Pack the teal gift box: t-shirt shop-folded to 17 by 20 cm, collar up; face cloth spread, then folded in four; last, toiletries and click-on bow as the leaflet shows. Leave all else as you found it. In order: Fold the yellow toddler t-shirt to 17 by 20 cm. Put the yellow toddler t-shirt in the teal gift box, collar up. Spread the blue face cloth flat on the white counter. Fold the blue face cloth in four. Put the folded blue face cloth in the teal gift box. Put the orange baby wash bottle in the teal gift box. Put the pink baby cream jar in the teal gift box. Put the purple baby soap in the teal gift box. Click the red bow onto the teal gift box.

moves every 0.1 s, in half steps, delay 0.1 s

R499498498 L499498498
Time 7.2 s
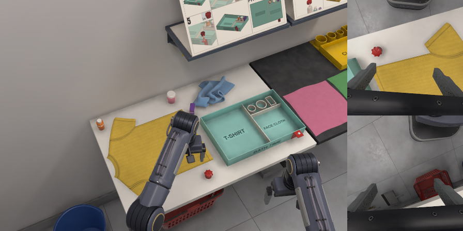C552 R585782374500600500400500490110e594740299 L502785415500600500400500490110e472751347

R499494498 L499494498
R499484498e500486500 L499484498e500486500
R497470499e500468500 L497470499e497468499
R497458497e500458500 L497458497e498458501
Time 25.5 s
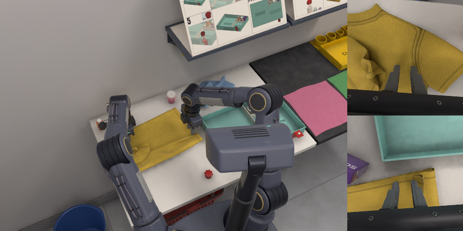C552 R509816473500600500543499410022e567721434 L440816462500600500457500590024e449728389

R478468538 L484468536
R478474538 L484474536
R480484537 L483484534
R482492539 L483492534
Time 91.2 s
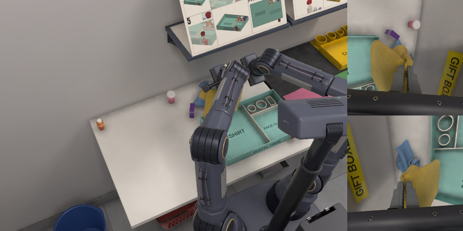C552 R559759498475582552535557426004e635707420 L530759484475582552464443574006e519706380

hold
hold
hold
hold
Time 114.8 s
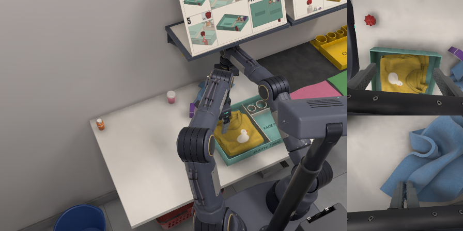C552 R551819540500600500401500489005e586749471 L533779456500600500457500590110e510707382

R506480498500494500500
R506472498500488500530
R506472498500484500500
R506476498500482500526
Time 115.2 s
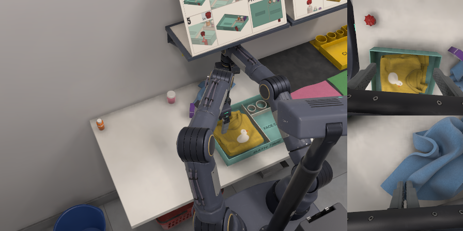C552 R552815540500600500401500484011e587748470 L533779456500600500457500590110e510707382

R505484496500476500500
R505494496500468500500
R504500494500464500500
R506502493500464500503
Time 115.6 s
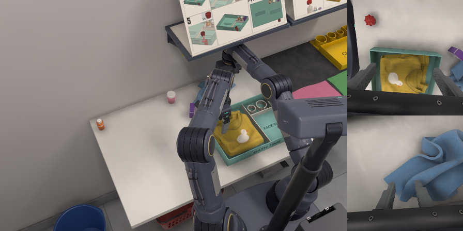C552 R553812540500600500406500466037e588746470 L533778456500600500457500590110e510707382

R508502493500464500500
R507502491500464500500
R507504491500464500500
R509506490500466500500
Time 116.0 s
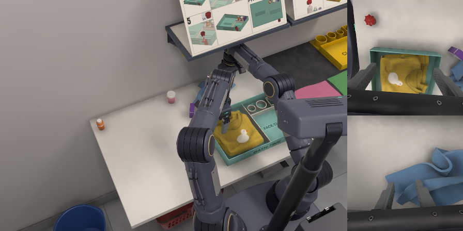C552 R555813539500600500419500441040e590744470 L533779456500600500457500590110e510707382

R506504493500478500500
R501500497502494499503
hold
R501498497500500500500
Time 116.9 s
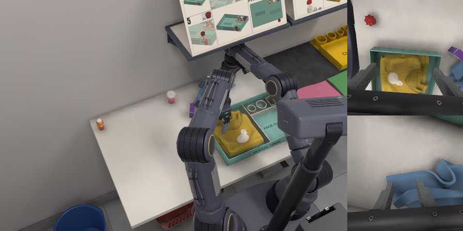C552 R556814538500600500430500429043e591743469 L533779456500600500457500590110e510707382

R508514499
R506514498
R501512497
R499514498
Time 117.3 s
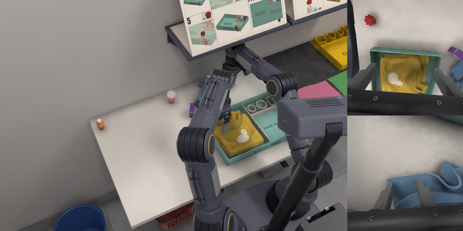C552 R557817538500600500430500429043e592743470 L533779456500600500457500590110e510707382

R501514497
R501514497
R499506498500500500497
hold
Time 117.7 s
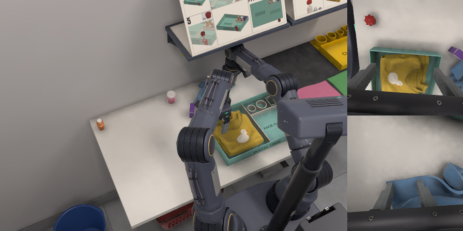C552 R557820538500600500430500429043e592744470 L533779456500600500457500590110e510707382

hold
R501502497500500500508
hold
hold
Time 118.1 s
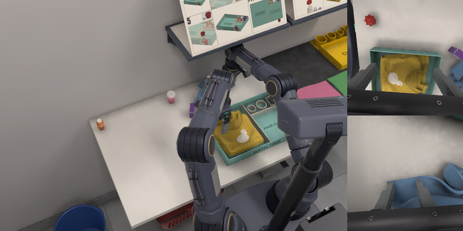C552 R557820538500600500430500429040e592744470 L533779456500600500457500590110e510707382

hold
hold
hold
hold
R499502498500500500496
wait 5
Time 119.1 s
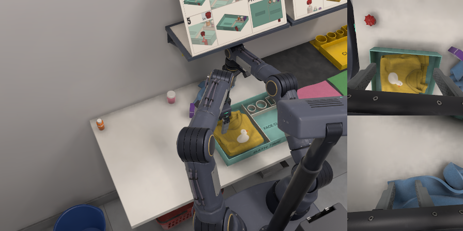C552 R557820538500600500430500429037e592744470 L533779456500600500457500590110e510707382

R501502497500500500495
hold
hold
R501502497500500500495
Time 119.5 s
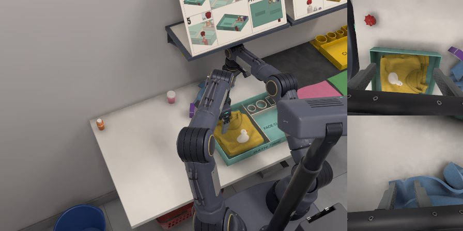C552 R557820538500600500430500429032e592744470 L533779456500600500457500590110e510707382

hold
hold
R500502496500500500496
hold
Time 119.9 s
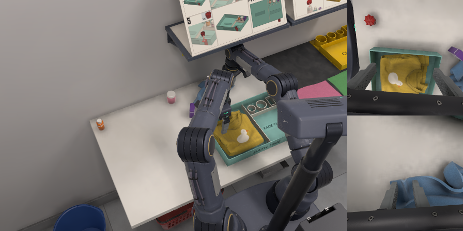C552 R557820538500600500430500429024e592744470 L533779456500600500457500590110e510707382

hold
R499502498500500500495
hold
hold
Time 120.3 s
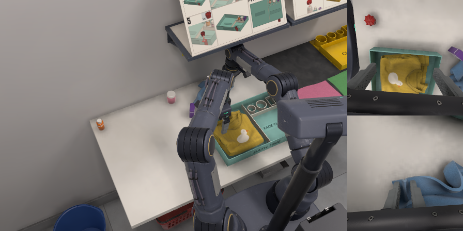C552 R557820538500600500430500429019e592744470 L533779456500600500457500590110e510707382

R501502497500500500495
hold
hold
R501502497499500498493
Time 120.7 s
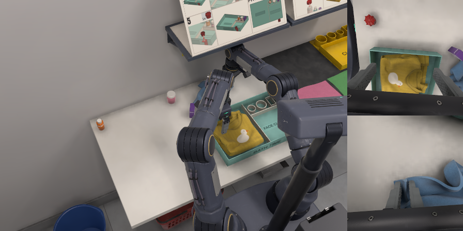C552 R557820538499600500430500429014e592744470 L533779456500600500457500590110e510707382

hold
R501502497500500500497
hold
R501502497500500500503
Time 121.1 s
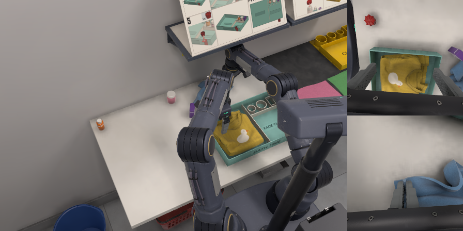C552 R557820538500600500430500429004e592744470 L533779456500600500457500590110e510707382

R501502497500500500495
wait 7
R506488498507504502500 L491496488
R510474498513510506500 L481492477
R511466494516512509500 L474490471
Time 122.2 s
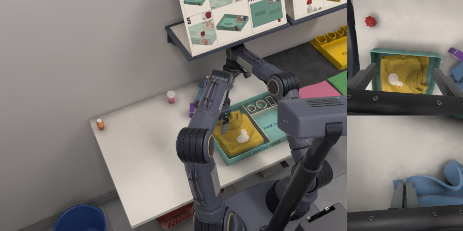C552 R558818539499600503428501430004e593742469 L532778454500600500457500590110e509707381

R514464491516512509500 L472492472
R517464487517516511500 L470494471
R520466484518520513500 L467494469
R524464474518522515500 L464494466
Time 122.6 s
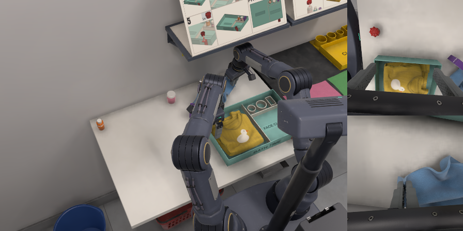C552 R561811537492598516421503439004e599730462 L525777448500600500457500590110e506706374

R529464468516524515500 L462494467
R527464464516524515500 L463496469
R524464466516522513500 L465498470
R519460465511520513500 L468498471
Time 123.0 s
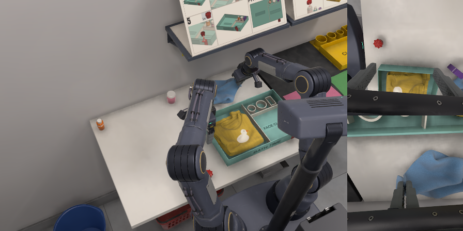C552 R567804530485594531411501454004e608718450 L517776442500600500457500590110e503706366

R516460464507520514500 L468498471
R512460464505518513500 L471498474
R512458464505518513500 L471500474
R510456464507520512500 L472498476
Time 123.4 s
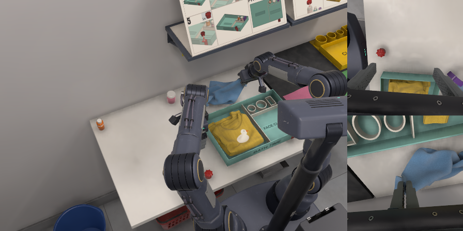C552 R570795523480590539406494467004e616711439 L511776436500600500457500590110e501706360

R510456464507520512500 L474498476
R506454466505518513500 L475500477
R505450468505518513500 L475500479
R506448470502518512500 L478498481
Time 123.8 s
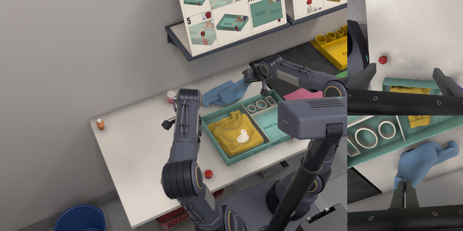C552 R572785515478586546403486480004e623707428 L505776431500600500457500590110e500706354

R503446469500516513500 L480498482
R502446471500516511500 L481498484
R500442472500516511500 L479500484
R498440473498516511500 L479500484
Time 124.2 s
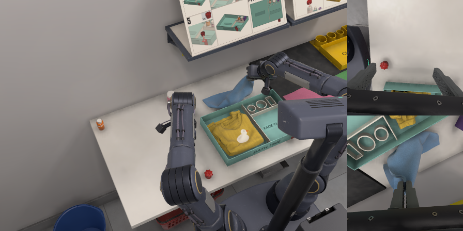C552 R572774509476584549403477492004e631706420 L500776428500600500457500590110e499706350

R498438473498516511500 L481498484
R498438471500516511500 L484498485
R496436472500516511500 L484500485
R495436474498516511500 L484500487
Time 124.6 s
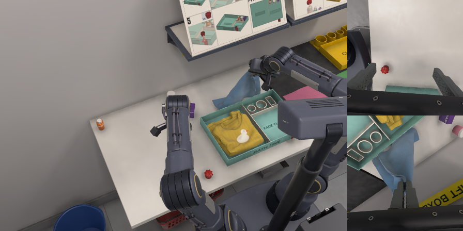C552 R572760503475582552405469503004e638706416 L496776425500600500457500590110e499707347

R493436475498514511500 L486498486
R492438473499512509500 L486498486
R492436473499512509500 L486500486
R490438474500512511500 L489500487
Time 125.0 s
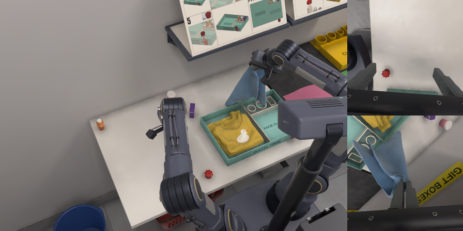C552 R570747498475581553408462513004e642707414 L492776422500600500457500590110e499707345

R488436474502512510500 L489498489
R488434474501512508500 L491498488
R486434475499512509500 L491498488
R486436473499510509500 L491498488
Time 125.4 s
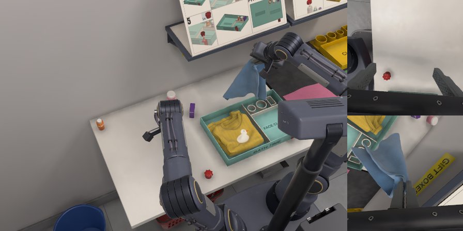C552 R567733493474579555413456521004e643707414 L490776420500600500457500590110e499707343

R486436473500510511500 L491500488
R485436476500512511500 L491500488
R483438477501512508500 L492498490
R488460485
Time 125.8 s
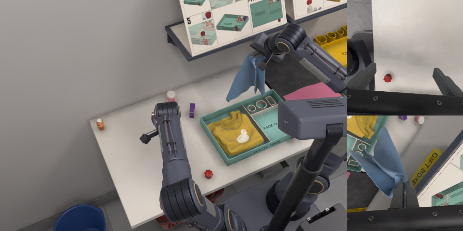C552 R564719487473577557418450528004e640707414 L488776418500600500457500590110e499708341

R498486494501502502500
hold
hold
L501500497
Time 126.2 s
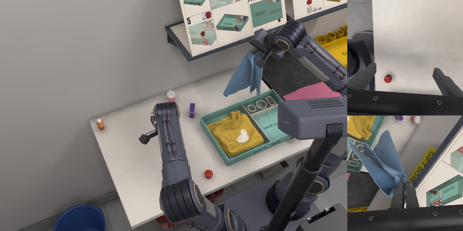C552 R563716486473577558419449529004e638706415 L488776418500600500457500590110e499708340

hold
R502500499
hold
hold
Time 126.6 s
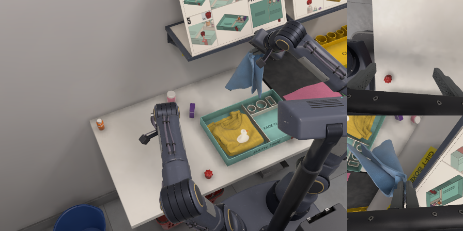C552 R563716486473577558419449529004e638706415 L488776417500600500457500590110e499708340

hold
hold
hold
hold
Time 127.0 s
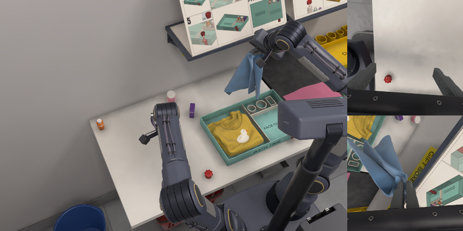C552 R563716486473577558419449529004e638706415 L488776417500600500457500590110e499708340

hold
hold
hold
hold
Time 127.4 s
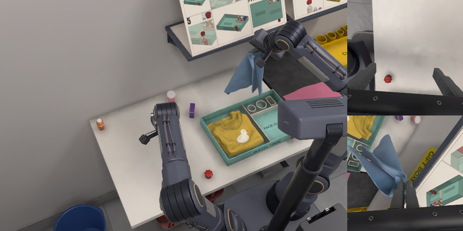C552 R563716486473577558419449529004e638706415 L488776417500600500457500590110e499708340

hold
hold
hold
hold
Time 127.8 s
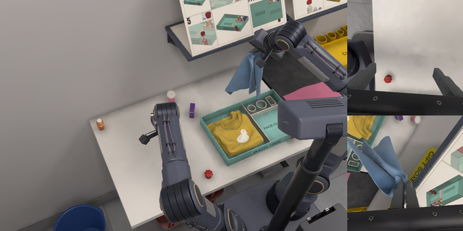C552 R563716486473577558419449529004e638706415 L488776417500600500457500590110e499708340

hold
hold
hold
hold
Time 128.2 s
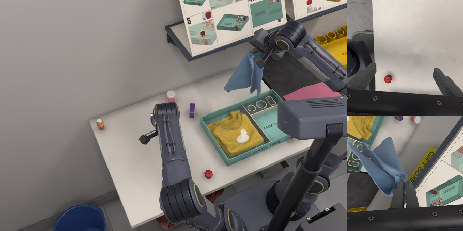C552 R563716486473577558419449529004e638706415 L488776417500600500457500590110e499708340

hold
hold
hold
hold
